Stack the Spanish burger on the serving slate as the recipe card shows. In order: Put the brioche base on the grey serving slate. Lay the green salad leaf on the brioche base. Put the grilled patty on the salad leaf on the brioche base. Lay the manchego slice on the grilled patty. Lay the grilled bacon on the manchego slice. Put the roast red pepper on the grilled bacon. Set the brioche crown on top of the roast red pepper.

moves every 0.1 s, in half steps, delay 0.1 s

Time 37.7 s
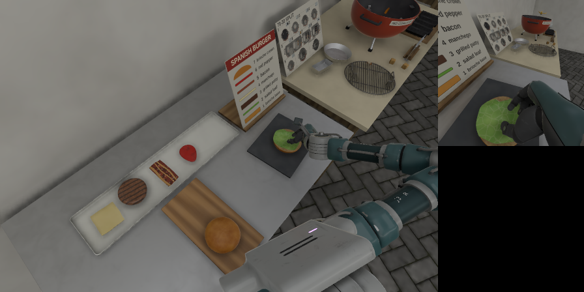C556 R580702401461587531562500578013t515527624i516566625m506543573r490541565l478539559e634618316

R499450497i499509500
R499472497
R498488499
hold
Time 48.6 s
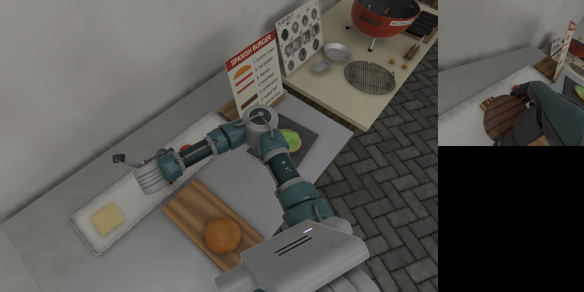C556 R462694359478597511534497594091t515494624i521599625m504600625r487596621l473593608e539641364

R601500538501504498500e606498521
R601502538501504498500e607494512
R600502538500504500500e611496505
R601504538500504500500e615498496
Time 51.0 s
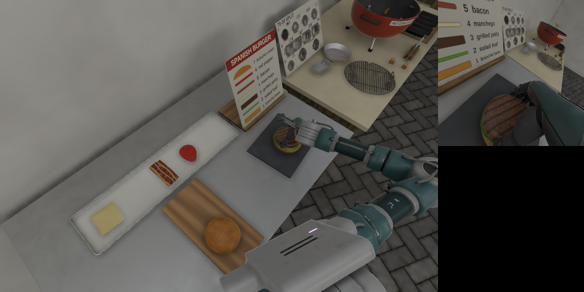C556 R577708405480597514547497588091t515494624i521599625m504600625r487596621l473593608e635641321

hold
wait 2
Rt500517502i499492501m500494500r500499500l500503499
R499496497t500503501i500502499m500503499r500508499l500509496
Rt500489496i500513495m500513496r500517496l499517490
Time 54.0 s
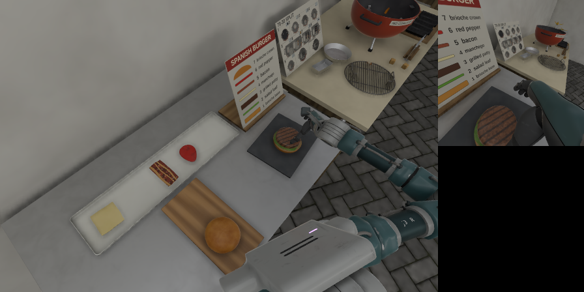C556 R582693402462590523547497588096t515478618i520615620m504605621r487612617l472613596e641642305

Rt500509504i496492503m502451458r503436457l507429478
Rm502477467r504465452l506448457
R499500497i499498501l504479460
Rm500498493l501499480
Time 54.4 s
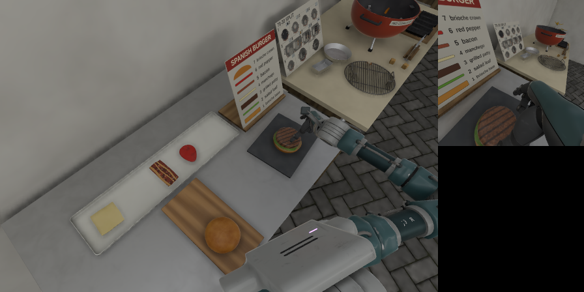C556 R582693403462590523547497588073t515488623i516606623m506545580r490541574l478538572e641642305

Rr500500496l501500496
R495498497t500503501i500496501m500500497l501500498
R479484492500496500500l500500498
R459470484502490501500t500502501l500500498
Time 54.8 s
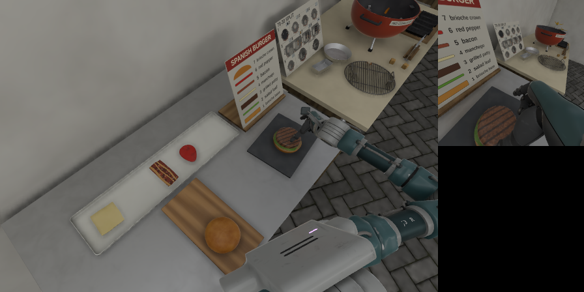C556 R582692402462590523547497588069t515489623i515603624m506544575r490540567l479538561e641642305

R431468477502484501500l500501499
R410476474500478500500
R396488471498474499500
R390498471499472502500e478504549
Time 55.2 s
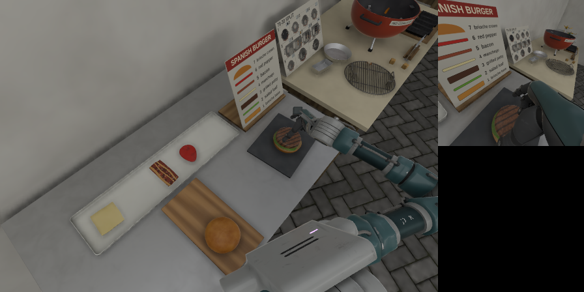C556 R567687398459590518536497593067t515491624i515602625m506544574r490541566l479539560e639641312

R389506468499472502500e475506555
R390510466500472500500e471502559
R391512464500474500500e465498563
R391510464499474502500
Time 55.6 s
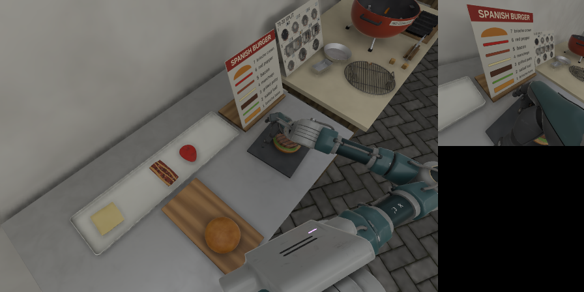C556 R544688391457590510516497599067t515491624i515602625m506544574r490541566l479539560e633642324

R391510462499476502500
R391510458500476500500
R392510456500476500500
R392508456499476502500
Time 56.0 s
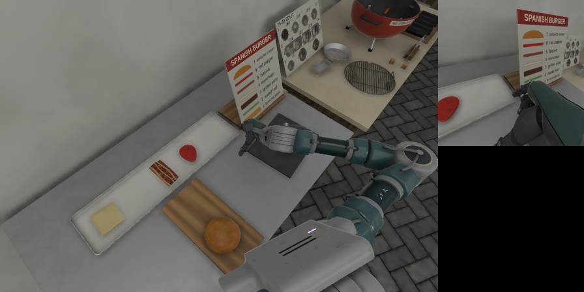C556 R521691384455589502499498600067t515491624i515602625m506544574r490541566l479539560e622642339

R395506455499478502500
R396506454499480502500e425500563
R395504451499480502500e418500558
R396504449499478502500e414498554
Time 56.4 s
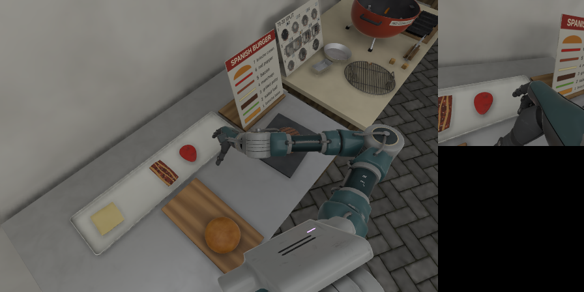C556 R500692375455589494484498599067t515491624i515602625m506544574r490541566l479539560e606642353

R398506448499480502500
R398504448499480502500
R398504445499480502500
R398502444498480504500e404506529
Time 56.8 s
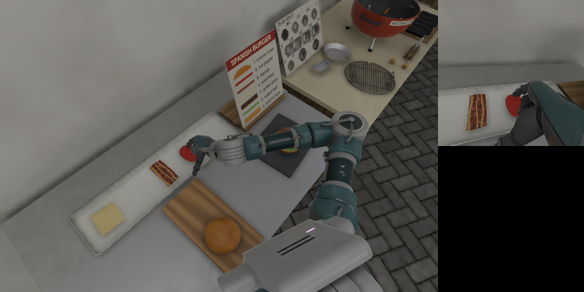C556 R478694364456589486469499595067t515491624i515602625m506544574r490541566l479539560e586643362

R401502443498482504500e406502523
R401502443498482504500e407506517
R403502439497482505500e406508510
R404502437497482505500e404506504
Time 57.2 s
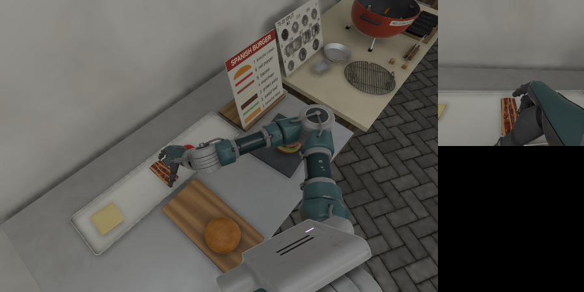C556 R457694353456587479457500590067t515491624i515602625m506544574r490541566l479539560e566644366

R405504436497482505500e407512499
R406502434496484507500e410514494
R408506433496484507500e412514488
R410518434495484506500e415526483
